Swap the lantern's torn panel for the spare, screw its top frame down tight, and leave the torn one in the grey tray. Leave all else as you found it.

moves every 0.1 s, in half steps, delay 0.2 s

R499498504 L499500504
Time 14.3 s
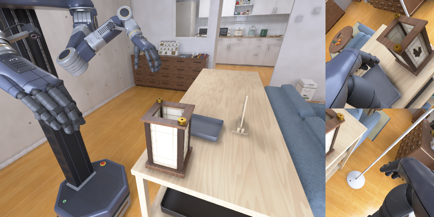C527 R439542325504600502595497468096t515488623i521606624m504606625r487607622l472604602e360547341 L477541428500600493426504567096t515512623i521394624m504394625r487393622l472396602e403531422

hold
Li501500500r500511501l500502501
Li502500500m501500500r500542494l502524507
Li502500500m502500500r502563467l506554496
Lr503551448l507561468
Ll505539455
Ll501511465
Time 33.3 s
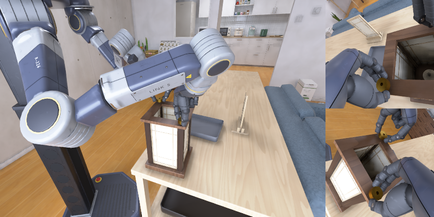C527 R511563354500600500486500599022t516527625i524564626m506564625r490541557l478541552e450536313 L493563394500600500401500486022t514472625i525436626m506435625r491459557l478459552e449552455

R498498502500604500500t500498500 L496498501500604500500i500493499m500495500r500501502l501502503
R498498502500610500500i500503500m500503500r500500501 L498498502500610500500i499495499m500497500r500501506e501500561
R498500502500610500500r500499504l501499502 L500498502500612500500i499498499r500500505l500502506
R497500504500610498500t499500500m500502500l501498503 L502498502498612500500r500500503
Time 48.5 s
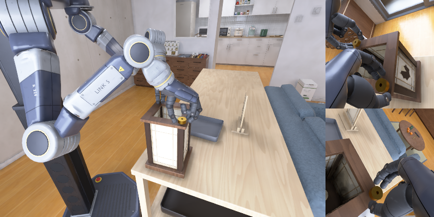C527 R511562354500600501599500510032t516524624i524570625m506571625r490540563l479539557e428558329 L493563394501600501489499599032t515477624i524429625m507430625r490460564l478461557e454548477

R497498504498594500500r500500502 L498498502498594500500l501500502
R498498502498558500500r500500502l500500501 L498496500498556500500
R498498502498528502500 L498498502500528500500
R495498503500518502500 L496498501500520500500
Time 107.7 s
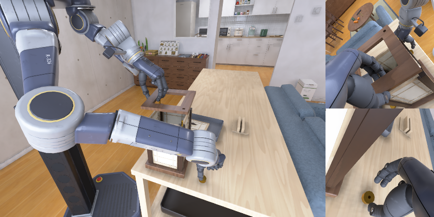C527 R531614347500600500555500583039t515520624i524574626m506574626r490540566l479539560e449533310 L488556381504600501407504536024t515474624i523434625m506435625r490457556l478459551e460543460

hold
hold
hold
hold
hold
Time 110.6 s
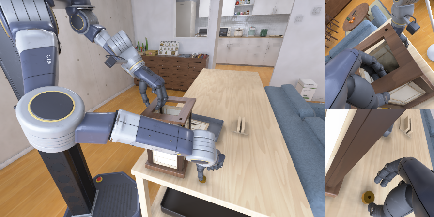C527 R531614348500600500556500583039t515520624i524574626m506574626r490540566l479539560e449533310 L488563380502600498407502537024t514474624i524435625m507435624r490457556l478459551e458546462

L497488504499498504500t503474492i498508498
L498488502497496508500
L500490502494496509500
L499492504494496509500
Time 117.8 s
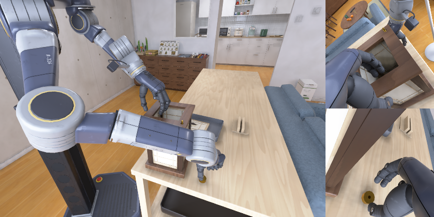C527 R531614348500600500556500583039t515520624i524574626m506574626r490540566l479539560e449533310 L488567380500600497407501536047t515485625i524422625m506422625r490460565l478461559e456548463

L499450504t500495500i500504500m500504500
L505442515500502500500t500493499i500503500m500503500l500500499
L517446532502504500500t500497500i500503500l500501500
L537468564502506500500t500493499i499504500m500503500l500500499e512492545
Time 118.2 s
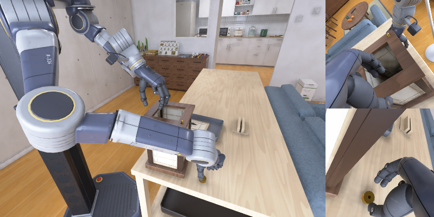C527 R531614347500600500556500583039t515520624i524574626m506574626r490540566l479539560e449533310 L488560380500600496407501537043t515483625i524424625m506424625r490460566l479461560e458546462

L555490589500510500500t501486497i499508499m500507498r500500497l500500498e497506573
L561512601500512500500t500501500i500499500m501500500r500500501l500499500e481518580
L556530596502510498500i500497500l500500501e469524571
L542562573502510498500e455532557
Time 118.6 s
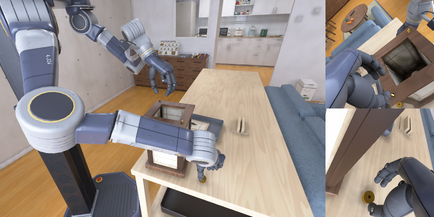C527 R531614347500600500556500583039t515520624i524574626m506574626r490540566l479539560e449533310 L498555395499600497409501542026t516471623i523431625m506430624r490460564l479461558e459545471

L526592545502510498500i500499500e444540540
L512610523502508498500e439542523
L502616509500506500500e441538510
L497618504500506500500e447532502
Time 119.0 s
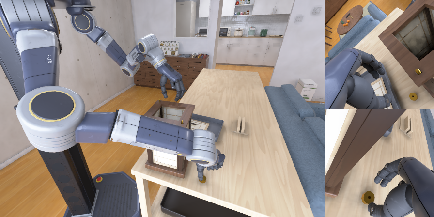C527 R531614348500600500556500583039t515520624i524574626m506574626r490540566l479539560e449533310 L506571409500600499413500549038t515480624i523426625m507426625r490460566l479461560e450552483

L498616502500506498500e451526499
L498612502500506498500e462520497
L498604502500504498500
L498586502500502498500
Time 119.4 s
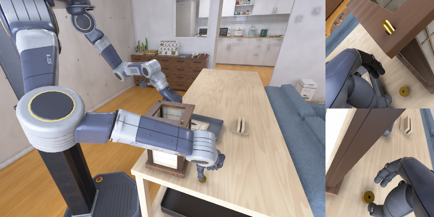C527 R531614348500600500556500583039t515520624i524574626m506574626r490540566l479539560e449533310 L507597409499600500415500553039t515480624i523426625m507426625r490460566l479461560e438559484

L498562502500502498500
L496532501500502500500
hold
L498498502
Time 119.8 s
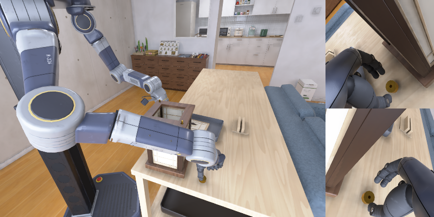C527 R531614347500600500556500583039t515520624i524574626m506574626r490540566l479539560e449533310 L506614409500600500417500555039t515480624i523426625m507426625r490460566l479461560e433562483

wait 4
L500498500
hold
L498498502
hold
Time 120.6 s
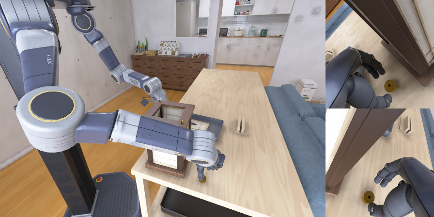C527 R531614348500600500556500583039t515520624i524574626m506574626r490540566l479539560e449533310 L506614409500600500417500555039t515480624i523426625m507426625r490460566l479461560e433562483

hold
R494512499t500504499i500498499m500498499 L498512502t500497500i500501500m499501500r500500499
R492526497t501508499i500496499m500496499r500500498l500501498 L496526499t500492499i500503500m499503500r500500498l500500499
R492530497t500503500i500499500m500499500r499500500l500501500 L496532499t500498500i500501500m500501500r499500500l501500500
R496526499t500505500i500498500m500498500r500500499l500500499 L498528500t500495499i500503499m500503499r500500499l500500499
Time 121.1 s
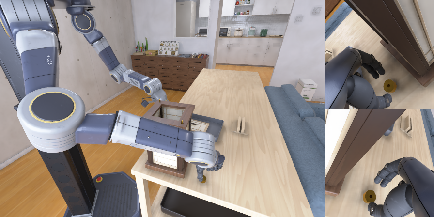C527 R531616347500600500556500583036t515522624i524572625m506573625r490540566l479539560e449534311 L506616409500600500417500555037t515479624i523427625m506427625r490460566l479461560e433562483

R498516502t500496501i500501501m500500501r500500501l500500501 L498518502t500503500i501500500m500501500r500500501l500500501
R498504502
Ri500501500m500501500 Li500499501m500499501
R498498502t500505500i500495500m500495500 Lt500498500i500503500m500503500
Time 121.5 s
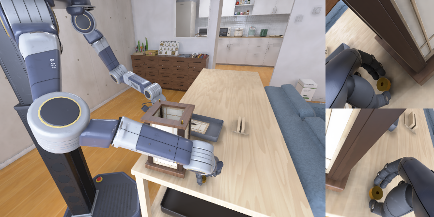C527 R530621347500600500556500583032t515525624i524571625m506571625r490540565l478539559e449537313 L506621408500600500417499555031t515475624i524429625m506429625r490460566l478461559e433562482

Ri500494500m500494500 Li500505500m500505500
Rt500506500 Lt500497501i500505500
Rt500505500i500494500m500494500 Lt500497500i500505500m500505500
Rt500505500i500494500m500494500 Lt500497500i500505500m500505500
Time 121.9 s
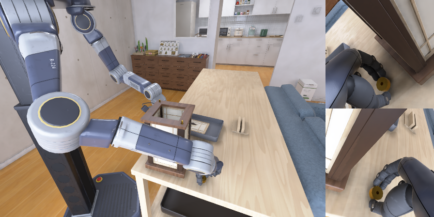C527 R530621347500600500556500583025t515527625i524567626m506567626r490540566l478539560e449537314 L506621408500600500417500555028t515475624i524432625m506432625r490460566l478461560e433562482

Rt500501499i500498499m500499499 Lt500496500i500505500m500505500
Rt500506498i499498499m500498498l501500499 Li500505500m500505500
Rt501511497i499496499m500497498r500500497l501500498 Lt500499500i499501500m500501500
Rt501513496i499494498m500495498l501500497 Lt500494499i499502499m500502499r500500499l500500498
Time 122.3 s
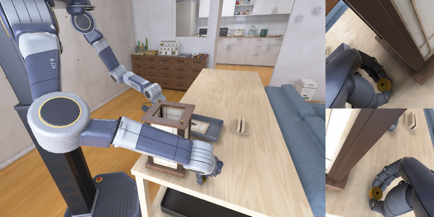C527 R530621347500600500556500583022t515528625i524564626m506564626r490540566l478539560e449537314 L506621408500600500417500555021t516473625i524437626m506437626r490460566l478461560e433562482

Rt501512497r500500497 Lt500489497i499504498m500504498r500500497l501500497
Ri499493498m499494498r500500497l501500498 Lt501488496i499505498
Rr500500497l501500498 Lt501487497i499507499m500507498r500500497l501499497
Rl500500498 Lt501488497r500500497
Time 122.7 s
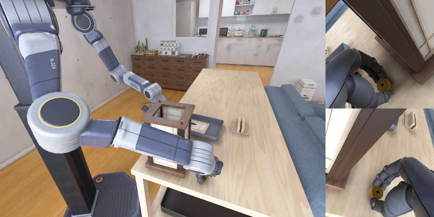C527 R530621347500600500556500583019t515530624i524564625m507564625r490540563l479539557e449537314 L506621408500600500417500555019t515472624i524437625m506437625r490460564l479461558e433562482

Rm500495498r500500497l500500498 Li499507498m500507497r500500497l500500498
Lr500500497l500500498
R498494502r500501497l500501498e507492497 L498494502
R497472504500498500500 L498474500500498500500r500499497l500499498
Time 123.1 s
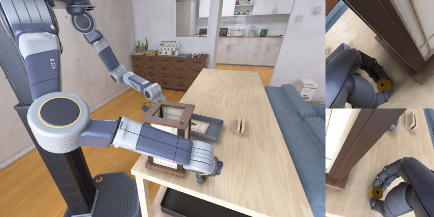C527 R530621347500600500556500583019t515530624i524564626m506563625r490540559l479540554e449537314 L506621408500600500417500555019t515472624i524438626m506438626r490460561l479460555e433562482

R495446503500492500500 L496446499500494500500
R491420502500484500500r500501499l500501498 L496418499500486498500e508496503
R489400504500476500500 L494400499500476500500r499499498l500499498e516494499
R489388506500472500500e509442471 L494388499500472500500e528490493
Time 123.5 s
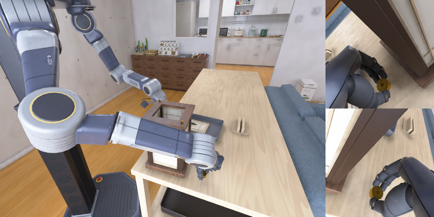C527 R530611347500600500550500586019t515530624i524564626m506563625r490541557l478541552e448532309 L506610408500600500414500551019t515472624i524438625m506438625r490459558l479459553e433562482

R489384506500470502500r499501499e513438476 L494382499500472500500e541482489
R489382506500470502500e516438481 L496380499500470500500r500498499
R489382506500470500500e515440484 L496380497500470500500
R487382506500468500500e518444491 L494380497500470500500
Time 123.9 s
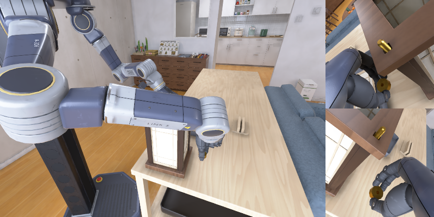C527 R528589348500600500533500594019t515530624i524564626m506563625r490542556l478541551e449522304 L505589408500600500406500534019t515472624i524438625m506438625r490458556l478458551e437560481

R484384507500468502500e519444495 L491382494500470500500
R477390512502468502500e517446497 L481390482500466502500
R467402516502466502500e511454498 L469404470502462502500
R447444523500464500500e499476496 L454442453502462500500
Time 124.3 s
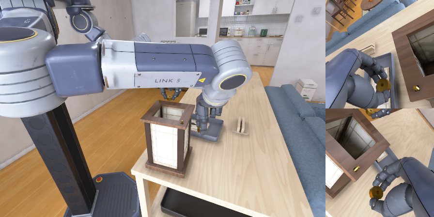C527 R525564349500600500510500599019t515530624i524564626m506563625r490542556l478541551e452509301 L504564406501600499401501511019t515472624i524438625m506438625r490457556l478458551e450553475

R432488528500466500500e489502494 L445484445500466500500
R445514524500476502500e491510496 L457512459500476500500
R469520515500486502500 L477522480502486500500
R488514510 L493518495
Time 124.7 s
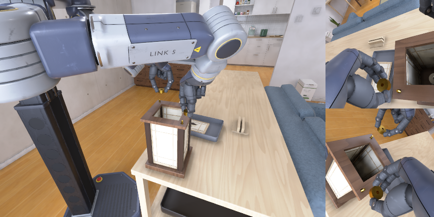C527 R514555353500600500485500599019t515530624i524564626m506563625r490542556l478541551e451503299 L495555396500600499401500485019t515472624i524438625m506438625r490457556l478458551e458545460

L498506502
R498498502500500500500
hold
hold
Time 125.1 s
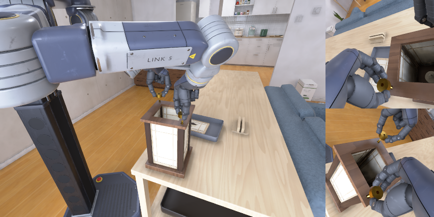C527 R512558355499600500481500598019t515530624i524564626m506563625r490542556l478541551e451505299 L494558395500600500402500481019t515472624i524438625m506438625r490457556l478458551e457546456

R498498502
hold
hold
hold
L496498501
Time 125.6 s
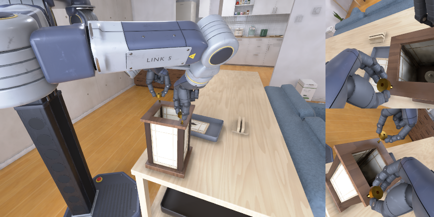C527 R511557354500600500481500598019t515530624i524564626m506563625r490542556l478541551e450505299 L493558394500600500402500481019t515472624i524438625m506438625r490457556l478458551e457546456

hold
hold
R498506502 L500506502
R498514502 L501512504
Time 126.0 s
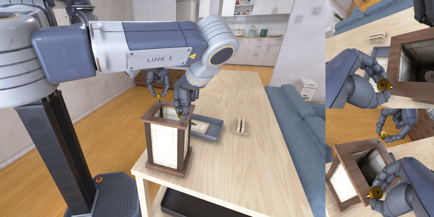C527 R512557354499600500481500598019t515530624i524564626m506563625r490542556l478541551e450505299 L493558394500600500402500481019t515472624i524438625m506438625r490457556l478458551e457546456

R497516504 L501516504
R497514504 L500514502
R496508501 L498508502
R496502501
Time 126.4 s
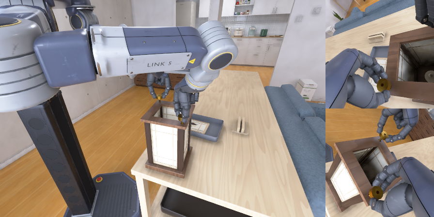C527 R512560354500600500481500598019t515530624i524564626m506563625r490542556l478541551e450506299 L494560395500600500402500481019t515472624i524438625m506438625r490457556l478458551e456547457

hold
hold
hold
R498502502 L498504502
R498504502500502498500 L498506502498502500500
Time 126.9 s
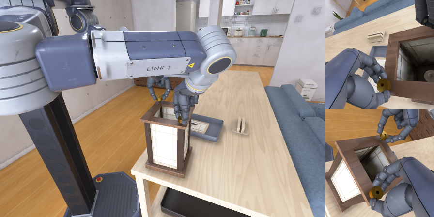C527 R511562354500600500481500598019t515530624i524564626m506563625r490542556l478541551e450507300 L494561395500600500402500481019t515472624i524438625m506438625r490457556l478458551e456547457

R498502502500518498500 L498504502498518500500
R498500502500538500500e466500484 L498500502500538500500
R498500502500562500500 L496500501500562500500
R498498502500580500500t500512497i499493498m500496499r500501500e436496474 L498500502498580500500
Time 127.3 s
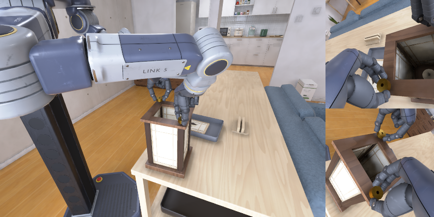C527 R511562354500600500495500600019t515529624i524564626m506563625r490542556l478541551e446508298 L494562395500600500400500495019t516472624i524438625m506438625r490457556l478458551e455549461

R498498502500588498500 L496500499498588500500
R498500502500588498500e443470479 L496500499500588498500e497500558
R498500500500582500500 L496498499500582498500
R498500500500576500500 L498498502498574500500
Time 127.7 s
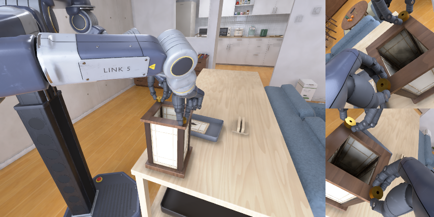C527 R511562354500600500547500588019t514529624i524563625m506564625r490543556l478541551e436507294 L494562394500600500412500547019t515472624i524438625m506438625r490457556l478458551e453551471

R498500502500572500500t503512497e492476497 L498500502498570500500
R498500502500570500500 L496498501500570500500
R498500502500570500500 L496498501500570500500i499505499
R498500502500576500500 L496500501500574500500
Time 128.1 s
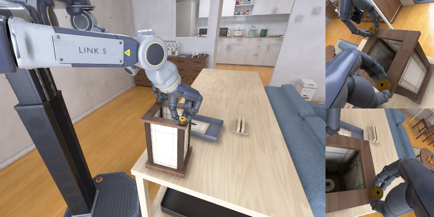C527 R511562354500600499587501549019t514529624i524563625m506564625r490543556l478541551e430498291 L494562394501600500451500587019t515472624i524438625m506438625r490457556l478458551e454549479

R498500502500582500500 L496500501498582500500
R498500502500586498500 L496500501498586500500
R498500502500590500500e579542535 L496500501500588500500
R498498500500592502500 L496500501500590500500
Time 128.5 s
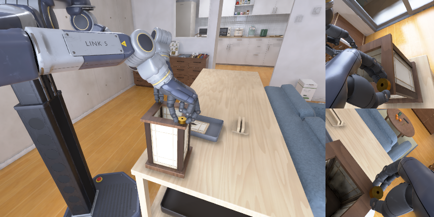C527 R511562355500600500600500494019t514529624i524563625m506564625r490543556l478541551e434504293 L494562394500600500507500600019t516472624i524438626m506438625r490457556l478458551e460543480

R498500500498590502500 L496498501500588500500
R498500502498576502500e576528551 L496498501498574500500
R498498502498556502500t502510497i499494498 L496500501498556500500t501489497m499505498
R498500502498534502500t501504499i499498499m500499499 L496500501500532498500t500496499i500502499m500502499
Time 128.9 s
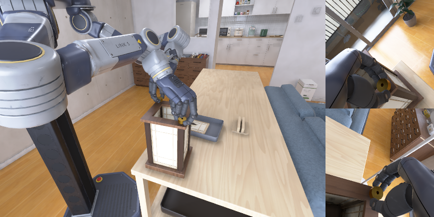C527 R511562355501600501576500434019t515529624i524563625m506563625r490543556l478541551e451513301 L493562394500600500566500575019t516472624i524438626m506438625r490457556l478458551e469533471

Rt501500500i500501500m500501500 L496498501500512498500t500501500i500499500m500499500
R496498501t500499500i500502500m500502500 Lt500502500i500498500m501498500
R498496502500498500500t500497500i500504500m500503500 L499498504500496500500t500502500i500497500m500496500
R498496502500472500500t500496500i500504500m500504500 L499498504500472500500t500503500i500495500m500495500
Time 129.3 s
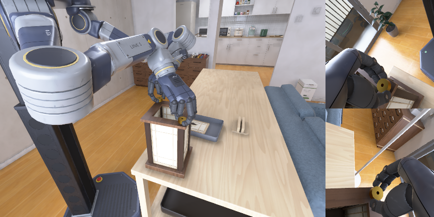C527 R511562355500600500560500420022t514527625i524564625m506564625r490543556l478541551e458516307 L493562394500600499580500560021t516474625i524437626m506437625r490457556l478458551e471528466

R498498500500440500500t501496500i500505500m500505500r500498503l500500502e453472459 L499500504500440500500t499503500i500493500m500494500r500502504l500500502e483532548
R496498501500414500500t501498500r500497504l500499503 L497498504500414500500t499501500i500495500r500501503l500501503
R495498503500398500500r500498506l501498506e405460444 L495498503500398500500r500502507l501502506
R495498503500394500500l500499504 L496498501500396500500r500500504
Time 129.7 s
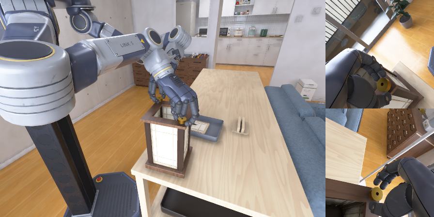C527 R512562354500600500586500450032t515523625i524570625m506570625r490541559l478541552e448511299 L494562394500600500550500586031t515477624i524430626m506431625r490458558l478459553e467535474

R496498501500398500500l500500502e423442465 L498498502500400500500r500500504l500500503
R498498502502410500500r500500502l500500502e453430479 L498498502498410500500r500500502l500500502
R500498500502424498500r500500502 L498500502498422500500r500500502l500500502
R500498500502432498500r500500502 L500500502500432502500l501501502
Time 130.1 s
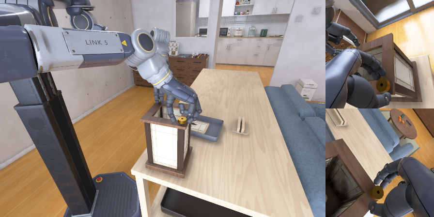C527 R511562355499600499599501514032t515523624i524570625m506570625r490540563l478540556e435503293 L493562394501600500486500599032t515477624i524430626m506430625r490458563l478460557e460543481

R500498500500434498500r500500502l501500502 L498500502500434502500r500501501
R500496500500434498500 L498498502500434500500r500501501
R500498502502434500500e507564505 L498498502500434500500
R497498504502432500500e519592516 L498500502502432500500
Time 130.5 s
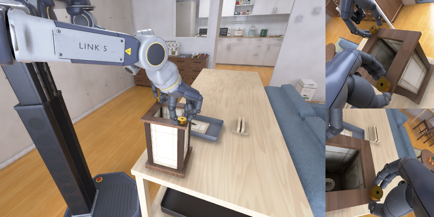C527 R511562354500600499579501561032t515523624i524570625m506570625r490540565l479539559e431495291 L493562395500600499438500579032t515476624i524430626m506430625r490459565l479461559e455548480

R497498504500416500500e538582523 L498502502502418500500r500500501
R498500502498400500500 L498500502502402500500
R497500504500402500500 L500498502500402500500
R499498504500414500500e576492530 L498498502500414498500
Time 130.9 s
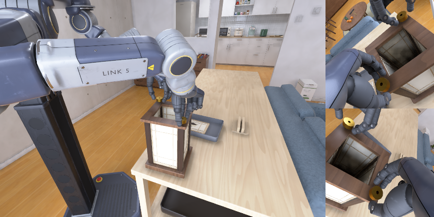C527 R511562354500600500533500595032t515523624i524570625m506570625r490540566l479540559e435510294 L493562394500600500405500532032t515476624i524430626m506430625r490459566l479461559e454550472

R498498502500444500500 L498498502502446498500
R498498502498478500500 L496498501502478500500
hold
hold
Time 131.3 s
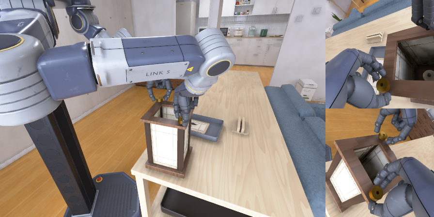C527 R511562354500600501481499598032t515523624i524570625m506570625r490540566l479540559e449511300 L494562394501600500402501481031t515476624i524430626m506430625r490459566l479461559e456548459

R498498502500500500500
L500500502
hold
L501502504
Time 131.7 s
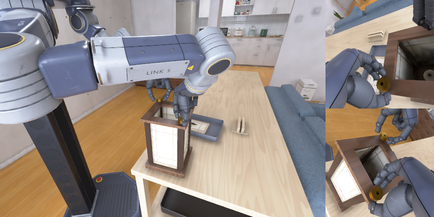C527 R511562354500600500480500598032t515523624i524570625m506570625r490540566l479540559e450511300 L493562394500600500402500480031t515476624i524430626m506430625r490459566l479461559e456547458

hold
hold
hold
Rt500505500i500496500m500495500 Lt500495500i500506500m500505500
L498498502500502500500
